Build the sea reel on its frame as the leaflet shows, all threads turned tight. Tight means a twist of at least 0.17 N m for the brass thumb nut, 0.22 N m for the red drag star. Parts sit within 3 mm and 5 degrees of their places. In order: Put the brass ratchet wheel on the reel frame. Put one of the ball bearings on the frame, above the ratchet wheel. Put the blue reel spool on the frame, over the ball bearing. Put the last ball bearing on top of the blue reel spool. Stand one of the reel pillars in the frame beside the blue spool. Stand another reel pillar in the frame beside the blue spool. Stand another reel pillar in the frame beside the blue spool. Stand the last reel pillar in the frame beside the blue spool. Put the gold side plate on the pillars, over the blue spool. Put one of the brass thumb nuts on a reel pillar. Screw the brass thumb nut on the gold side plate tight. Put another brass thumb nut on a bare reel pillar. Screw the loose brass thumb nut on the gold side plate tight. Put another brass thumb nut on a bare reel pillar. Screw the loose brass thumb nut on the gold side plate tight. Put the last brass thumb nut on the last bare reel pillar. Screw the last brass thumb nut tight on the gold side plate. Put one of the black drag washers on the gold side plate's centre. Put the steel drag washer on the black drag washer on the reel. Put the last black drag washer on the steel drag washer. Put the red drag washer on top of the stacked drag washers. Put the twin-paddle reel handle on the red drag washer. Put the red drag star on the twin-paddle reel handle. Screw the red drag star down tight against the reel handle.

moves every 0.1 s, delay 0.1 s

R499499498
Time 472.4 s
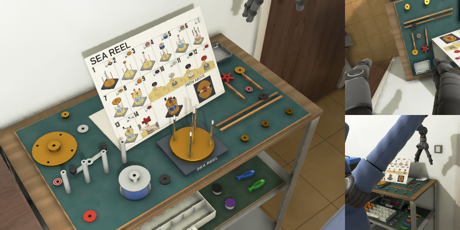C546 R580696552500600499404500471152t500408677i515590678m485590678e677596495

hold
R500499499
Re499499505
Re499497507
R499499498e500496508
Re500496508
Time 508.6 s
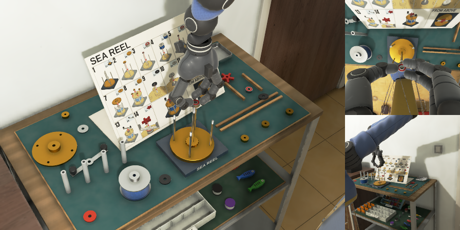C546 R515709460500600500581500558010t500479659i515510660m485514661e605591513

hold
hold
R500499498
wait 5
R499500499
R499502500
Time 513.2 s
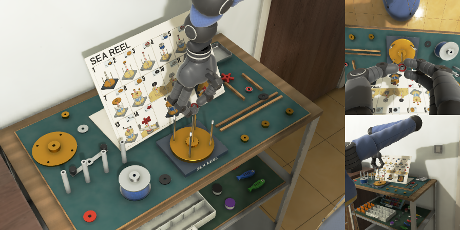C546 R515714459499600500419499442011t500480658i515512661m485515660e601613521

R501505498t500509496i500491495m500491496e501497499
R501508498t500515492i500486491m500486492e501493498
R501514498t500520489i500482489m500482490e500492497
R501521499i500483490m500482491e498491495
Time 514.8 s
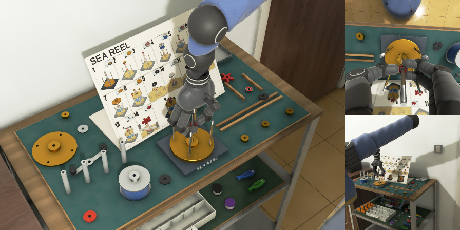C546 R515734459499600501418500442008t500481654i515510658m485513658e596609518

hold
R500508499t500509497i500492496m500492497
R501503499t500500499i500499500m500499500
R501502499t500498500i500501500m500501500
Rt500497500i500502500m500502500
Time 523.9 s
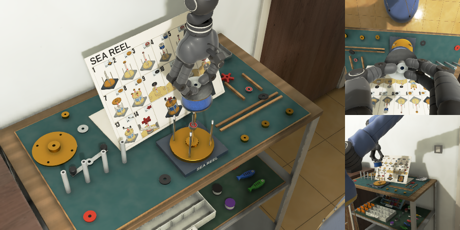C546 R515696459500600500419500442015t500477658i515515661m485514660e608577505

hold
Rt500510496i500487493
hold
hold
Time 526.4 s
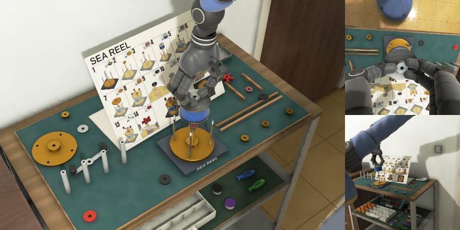C546 R514707459493600494419490443015t500476659i515515661m485514660e613587512

R500502498
R500500498i500487491
hold
hold
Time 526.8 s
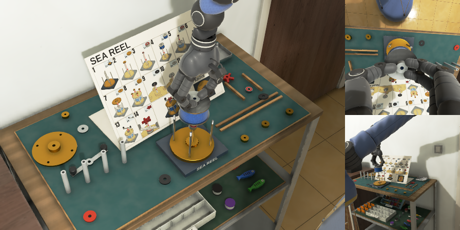C546 R514708459493600494419490443015t500476659i515515661m485514660e612587513

R500504499t500512495i500485490m500491496
R500512499t500514494i500484489m500490495
R500520499
R500523498e493514506
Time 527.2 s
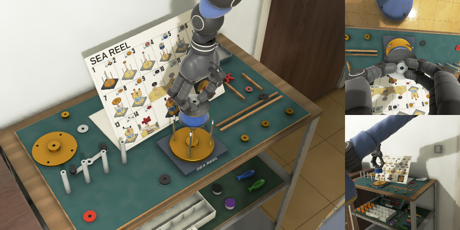C546 R514713459493600494419490443015t500477659i515515661m485514660e610591514

R500520498e494512505
R500515498e496510504
R501513498
R501517499
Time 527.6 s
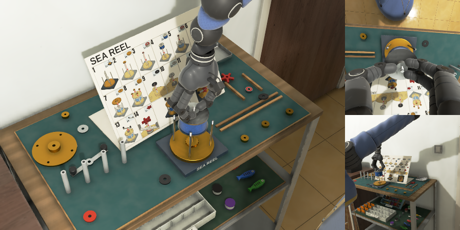C546 R514719459492600494419490443015t500476658i515515660m485514660e608593515

R500521499t500515492i500487493m500489494
R500521499
R500520499
R501520499
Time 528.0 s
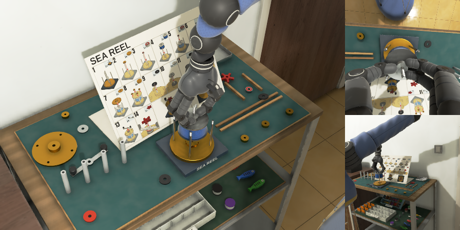C546 R514725459493600494419490443015t500477658i515515660m485514659e606597516

R501521498e495512504
R500520498
R500520499
R501520499
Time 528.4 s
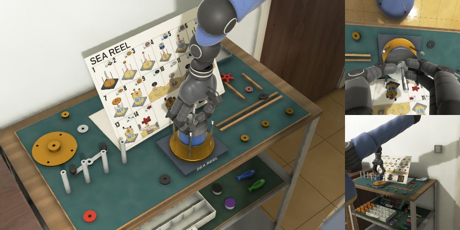C546 R514732459493600494419491442015t500477657i515515660m485514659e604601517

R501518499
R501515498
R500513498
R500513498
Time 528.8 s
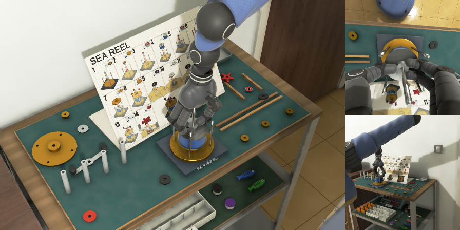C546 R514735459493600494419491443015t500477656i515516660m485514659e603603518

hold
hold
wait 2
R501508498t500508498i500491497m500493497
R501504499t500501500i500498500m500499500
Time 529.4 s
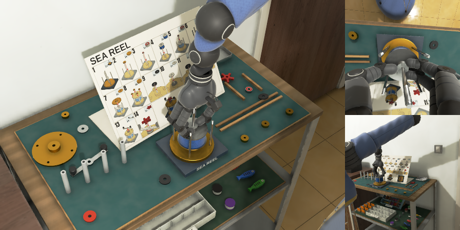C546 R514735459493600494419491443015t500477655i515517660m485514659e602604518

R501503499t500499500i500501500m500501500
R501501498t500497500i500503500m500503500
R501495498t500496500i500504500m500504500
R501485498t500493501i500509500m500510500e508491499
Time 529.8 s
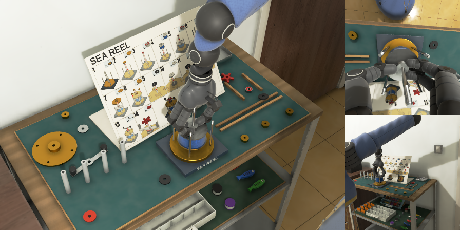C546 R514735459493600494419491442018t500476655i515518659m485516659e603604518

R501469498t500493502i500509500m500512500e512482496
R500458498t500498503m500508501e514477494
R500456498i500503501e515477494
R500460498e514480494
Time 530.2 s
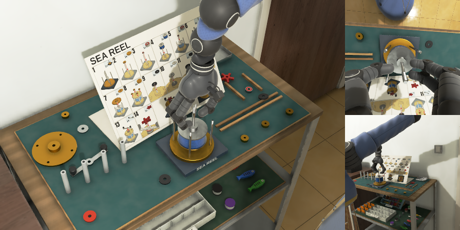C546 R515722459492600494419490443034t500470657i515527660m485527660e609594515

R502468500500499500500t500501501e514485496
R507477503501497500500
R520488509501494499500
R532497515501490499500
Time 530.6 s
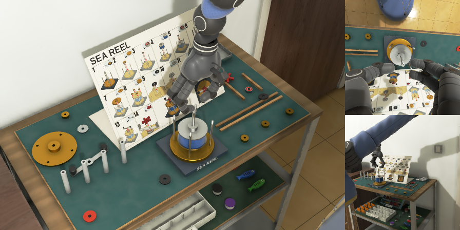C546 R517710461492600495421490440033t500471658i515527660m485527660e616588514

R540506519502486499500e539505510
R543512524502484499500e541507510
R539516529502483499500e540512511
R535520534503483499500e537516511
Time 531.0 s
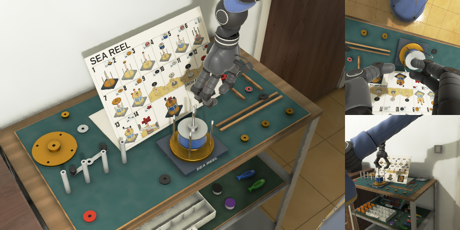C546 R534713470494600495435492425033t500471659i515527660m485527660e634591519

R530523537503483499500e533518510
R527523538503483499500e531519510
R524523539502483498500e527518509
R523524540502484498500e525521509
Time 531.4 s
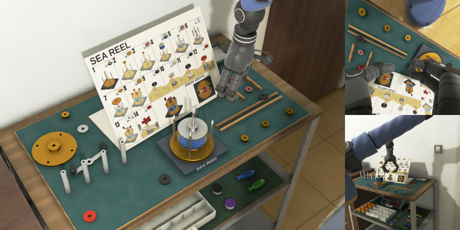C546 R547723487496600496456495410033t500471659i515527660m485527660e647599522

R522524541503484499500e527534512
R521525542503484499500e527535512
R520526541502484499500e521525507
R519526539502484499500
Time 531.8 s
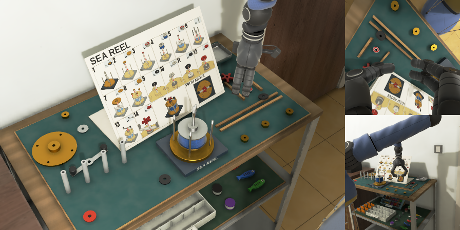C546 R557734505498600497479497402033t500471659i515527660m485527660e658611526

R517524535503486499500
R516524531503488499500e514523505
R511521523502491499500e512529507
R508518515501494500500
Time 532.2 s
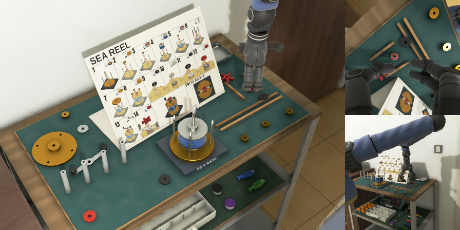C546 R564746520500600499499499400033t500471659i515527660m485527660e664620528

R503513507501497500500
R501509501
R499505498
R500503498
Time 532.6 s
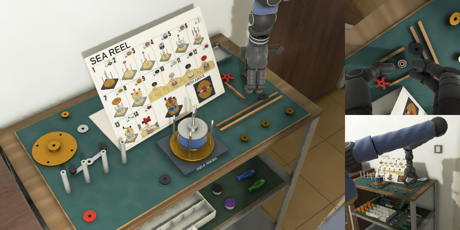C546 R565752523500600500503500400033t500471659i515527660m485527660e665623529

hold
hold
hold
hold
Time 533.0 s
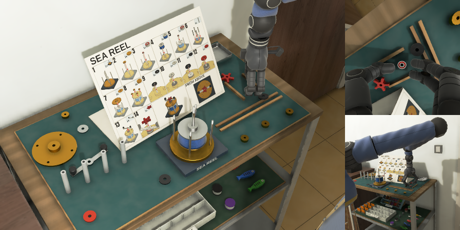C546 R565752523500600500503500400033t500471659i515527660m485527660e665624529

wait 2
R499500499t500501499i500499499m500499499
R498502498t500504499i500496499m500497499
R498504498t500502499i500498499m500498499
R498504499t500504499i500496499m500496499
R499504499t500499501i500501501m500500501
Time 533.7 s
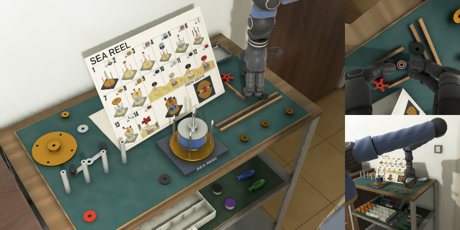C546 R565754523500600500503500400028t500474658i515525659m485525659e663625530

R500504498i500501501m500501501
R500504498
R500503499
hold
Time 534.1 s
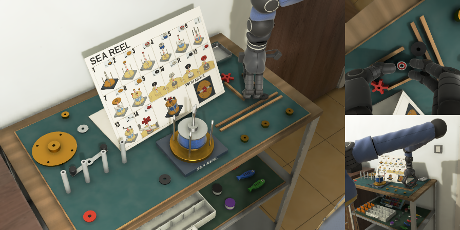C546 R564756523500600500503500400029t500473659i515525660m485525660e663626530

hold
Rt500501500i500499500m500499500
Rt500506500i500495500m500495500
hold
Ri500495500m500495500
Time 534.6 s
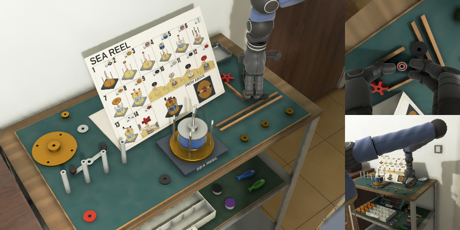C546 R564757523500600500503500400024t500476659i515523660m485523660e663626530

Rt500503500i500495500m500495500
Ri500495500m500495500
Rt500503500i500495500m500495500
Rt500497500i500495500m500495500
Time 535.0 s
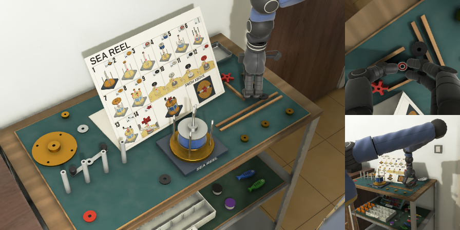C546 R564757523500600500503500400014t500480659i515517660m485517660e663626530

Rt500497500i500495500m500495500
Ri500501500m500495500
Ri500502500m500495500
Rm500495500
